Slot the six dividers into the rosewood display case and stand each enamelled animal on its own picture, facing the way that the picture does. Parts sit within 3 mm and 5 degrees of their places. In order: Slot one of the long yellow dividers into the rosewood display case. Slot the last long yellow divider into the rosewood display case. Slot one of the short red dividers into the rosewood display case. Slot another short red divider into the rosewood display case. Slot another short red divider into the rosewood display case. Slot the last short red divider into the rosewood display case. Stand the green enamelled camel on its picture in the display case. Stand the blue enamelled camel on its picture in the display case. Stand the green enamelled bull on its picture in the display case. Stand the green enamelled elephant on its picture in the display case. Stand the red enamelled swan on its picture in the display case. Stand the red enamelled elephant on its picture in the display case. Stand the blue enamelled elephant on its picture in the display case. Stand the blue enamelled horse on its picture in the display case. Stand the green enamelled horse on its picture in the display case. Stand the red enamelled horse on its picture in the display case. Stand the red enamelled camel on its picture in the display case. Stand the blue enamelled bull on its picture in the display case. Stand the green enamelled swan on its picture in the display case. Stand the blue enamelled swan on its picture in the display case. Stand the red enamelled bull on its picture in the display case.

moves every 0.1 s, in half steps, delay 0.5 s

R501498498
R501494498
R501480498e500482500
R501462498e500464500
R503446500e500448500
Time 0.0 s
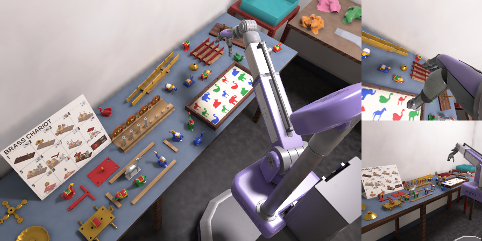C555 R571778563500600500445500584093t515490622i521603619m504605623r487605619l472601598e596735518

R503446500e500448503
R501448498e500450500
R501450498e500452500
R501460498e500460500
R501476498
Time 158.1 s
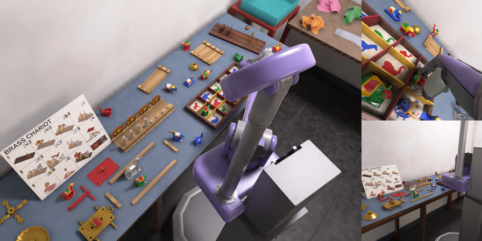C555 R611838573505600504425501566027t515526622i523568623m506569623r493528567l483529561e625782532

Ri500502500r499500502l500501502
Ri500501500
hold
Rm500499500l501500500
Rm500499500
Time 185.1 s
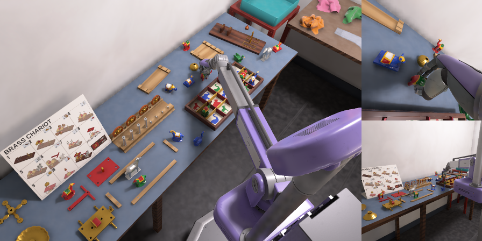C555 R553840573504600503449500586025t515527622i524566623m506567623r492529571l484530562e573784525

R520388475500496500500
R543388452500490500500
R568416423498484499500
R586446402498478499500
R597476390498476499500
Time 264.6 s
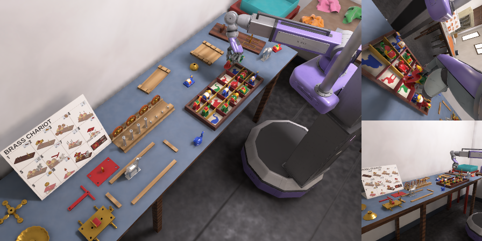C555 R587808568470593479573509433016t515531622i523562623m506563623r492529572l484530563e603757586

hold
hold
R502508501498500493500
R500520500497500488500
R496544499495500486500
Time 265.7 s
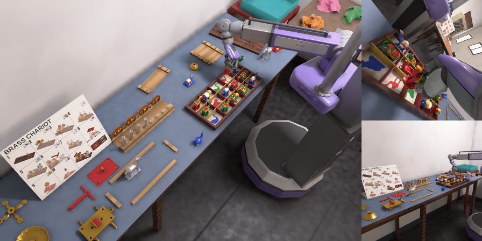C555 R586821567481595475574497432016t515531622i523562623m506563623r492529572l484530563e596772588

R503508500
hold
hold
hold
R502498501500502500500t501509497i499496499m500495498r500500499l500500501
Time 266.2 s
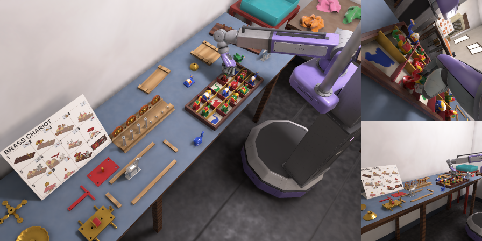C555 R586836568483595474574495432016t515531622i523562623m506563623r492529572l484530563e595783589

Rt500499500i500499500m500499500r500500499l500500499
Ri500501500m500501500r499500500l501500500
Rr499500500l501500500
Rt500500499i500501500m500501500r500500501l500500501
Ri500502500m500501500r501500500
Rt500496500i500506500m500505500
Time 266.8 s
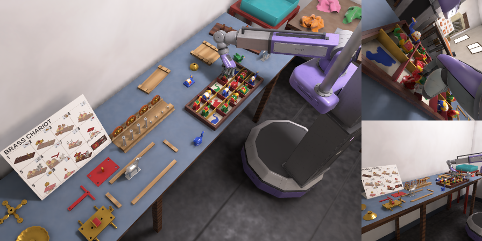C555 R586836568484595474573494432018t514530622i523562623m506563623r492529572l484530563e595784589

Rt501496501i500506500r500501502l500500503
Rr499501503
Rt501500500l499502505
Rt500501500r499501502l499502504
R502490501r500501502
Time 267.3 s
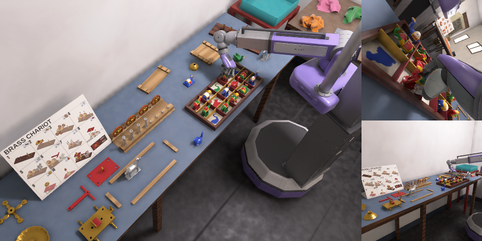C555 R586836568484595474573494432023t514528621i523566623m506566623r492529573l484530563e595784589

R502476501l500502503
R502456501500498503500l500501502
R503440500502498504500i501500500l500501502
R503424500504502508500
R500410503506506512500
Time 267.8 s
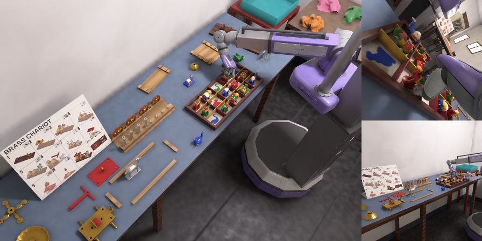C555 R586836568484595474573494432029t515526622i523570623m506569623r491531577l482531568e595783589

R487412515504526505500
R462436535500556490500
R442464552497584483500
R432486559498598486500
R431500561503604490500
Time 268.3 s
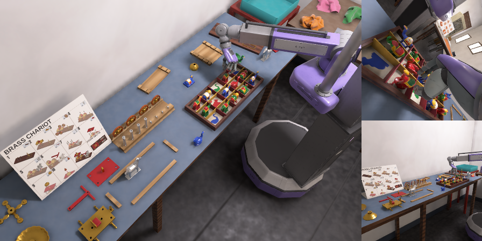C555 R585820568478595477572500431029t515526622i524570623m506569623r492531578l482532570e598768588

R430506563504606491500
R428506564501606491500
R428506564500604493500
R427506566499606492500
R427506566498608493500
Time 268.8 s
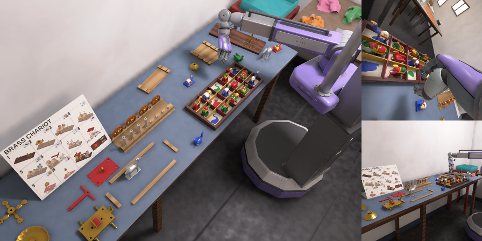C555 R572811580478597493513496401029t515526622i524570623m506570623r492531578l482532570e599761600

R428506564496604495500
R432506562496600495500
R439504557495590496500
R446502550496578499500
R458502541497562500500
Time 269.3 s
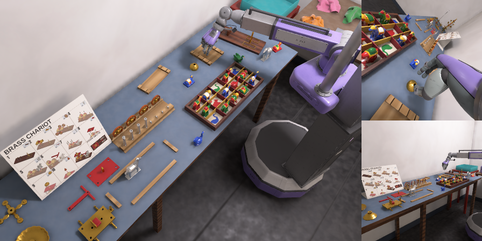C555 R554813597490599509429499430029t515526622i524570623m506570623r492531578l482532570e599762604

R470502530499546502500
R481502519499530502500
R491500509500516500500
R498500503
R502498501502502501500
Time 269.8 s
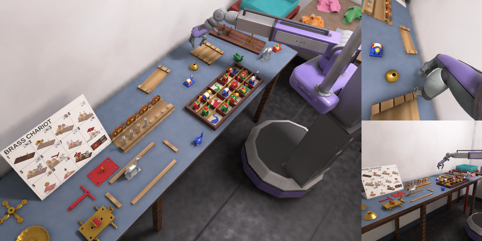C555 R539815610501600507400501495029t515526622i524570623m506570623r492531578l482532570e590762602

hold
hold
R501498498500500500500
hold
R502498501 B493502500
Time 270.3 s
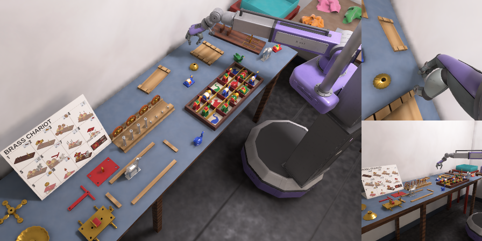C555 R536815613502600506400501509029t515526622i524570623m506570623r492531578l482532570e587763601

B482505500
B469509499
B457513499
B448516499
B443517500
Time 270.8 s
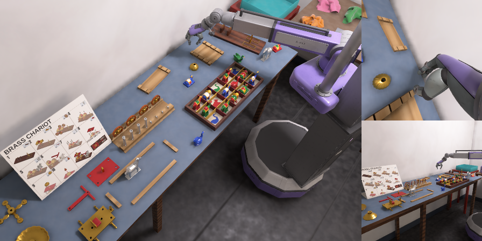C555 R536815612501600507400501509029t515526622i524570623m506570623r492531578l482532570e588763600

B439518499
B441518499
B443518499
B449516500
B458512500
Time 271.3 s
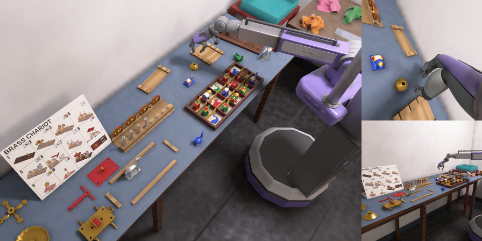C555 R543815589501600507400501509029t515526622i524570623m506570623r492531578l482532570e595763577

B469509500
R502500504 B481505500
hold
hold
hold
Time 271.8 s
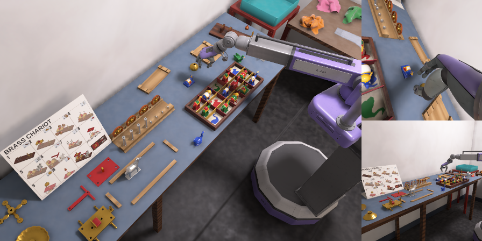C555 R552815560501600507400501510029t515526622i524570623m506570623r492531578l482532570e603763549

hold
hold
hold
hold
R503484500t500497500i500502500m500503500
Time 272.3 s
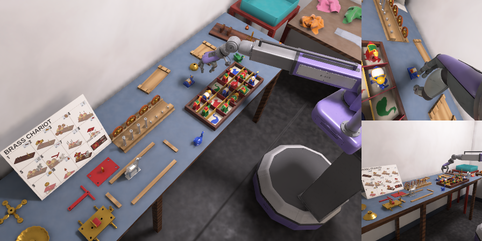C555 R553815557501600507400501510029t515526622i524570623m506570623r492531578l482532570e604763544

R499470502500504500500
R483460510497518500500
R461462519496536502500
R440476528495556504500
R429490533495566504500
R432504532495564504500
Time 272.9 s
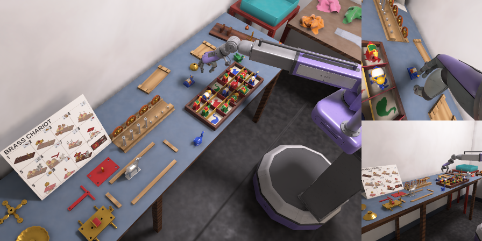C555 R553814556501600507400501510031t515524622i524571623m506571623r492531578l482532570e604761544

R446514527496554505500
R467528515498534503500
R485534507499516502500
R499528502
R502514501
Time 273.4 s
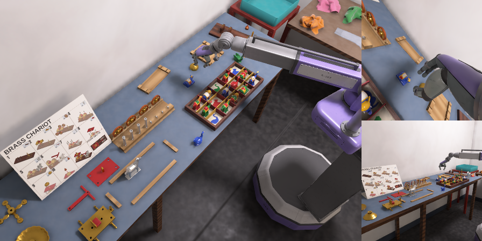C555 R540808562502600502412501548034t515523622i524572623m506572623r492531578l482532570e588757542

R503502500
hold
hold
R503508500502502501500
R503524500
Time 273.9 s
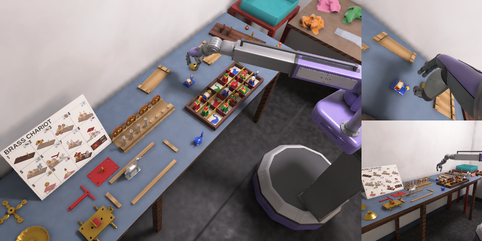C555 R534815565500600499425501566034t515523622i524572623m506572623r492531578l482532570e581763542

R503550500500504500500
R503570500
R503578500
R503578500
R503564500
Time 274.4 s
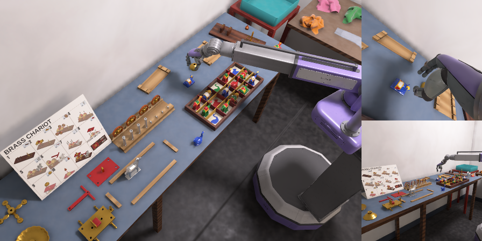C555 R534817565500600500425500566034t515523622i524572623m506572623r492531578l482532570e581765541

R503546500
R503526500
R502508501
hold
hold
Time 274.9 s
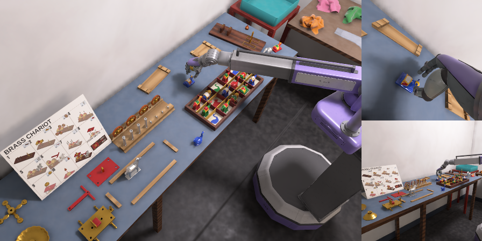C555 R534836565500600500426500567034t515523622i524572623m506572623r492531578l482532570e581781541

hold
R503502500t500504500i500496500m500496500
R502504501t500506500i500494500m500495500
R502504501i500494500m500495500
Rt500505500i500494500m500495500
Rt500504500i500494499m500495500
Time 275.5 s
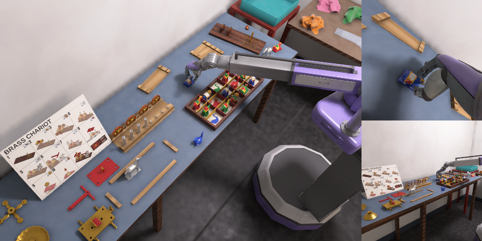C555 R534840565500600500426500567034t515523622i524572623m506572623r492531578l482532570e581785541

Rt500504500i500494499m500495500
Rt500499500i499500500m500495500
Rm500495500
Rm500495500
Rt500502500m500498500
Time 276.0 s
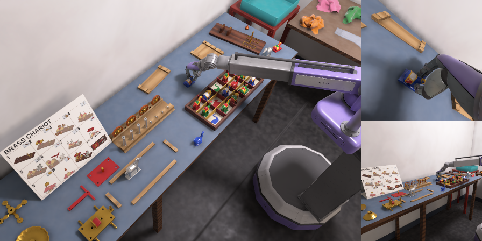C555 R534841565500600500426500567019t515530622i524563623m506565623r492531578l482532570e581786541

Rt501509497i500497499m500497498r500500498l500500499
Rt501513496i500495499m500497497r500499496l501499496
Rt501510497m500496498
Rt501510497i499495499m500494497r500499496l502499496
Rt501512497i499493499m499492497r500499496l502500496
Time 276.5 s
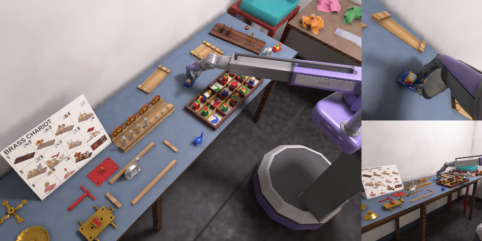C555 R534841565500600500426500567017t515528622i523563623m506559623r492531578l482532570e581786541

Rt501513496r500499496l501500496
Rt501514495i499493498m499491496r500499496l501499496
Rt501516494i499492498m500491496r500499496l500499496
Rr500499496
Rt501516494i499491498m500490496r500499496l500500498
